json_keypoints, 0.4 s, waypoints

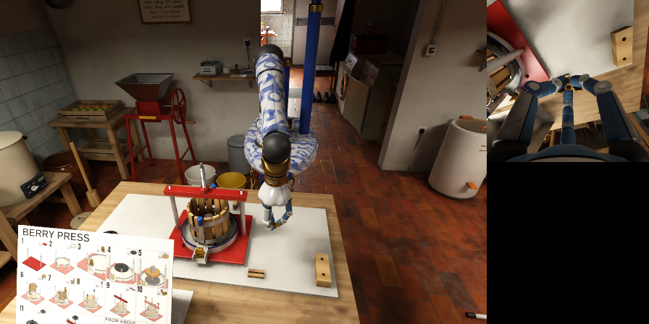R 586 37 972, 1 0 -100, 80 60 1, 9, tips 0 -9 146, 10 6 146, -15 9 147. Base. Camera 1187 55 1545, -84 -14 -52, -15 99 -3
{"arm": {"points": [584.9, 37.2, 1091.6, 574.0, 28.5, 971.5, 597.5, 46.3, 971.7], "thumb": [0.0, -9.3, 146.0], "index": [10.0, 6.4, 145.9], "middle": [-14.7, 8.8, 147.2]}, "base": [0.0, 0.0, 0.000]}

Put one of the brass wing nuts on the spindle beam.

{"arm": {"points": [545.1, -23.5, 1159.5, 542.8, -33.8, 1039.6, 547.2, -14.3, 1039.5], "thumb": [0.0, 1.1, 140.1], "index": [-5.5, 1.2, 137.6], "middle": [3.5, -3.1, 136.0]}, "base": [0.5, 0.1, 0.000]}
